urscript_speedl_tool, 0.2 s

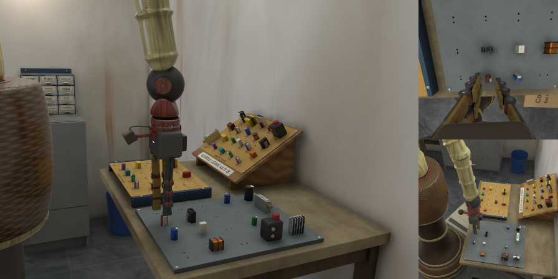R -91 357 845, 0 100 0, 42 0 -91, 27. Camera 412, 1 23 97, 100 -4 0

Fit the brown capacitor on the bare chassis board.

speedl(in_tool([-0.002, 0.000, 0.022, 0.00, 0.00, 0.00]), a=5)
rq_move(202)
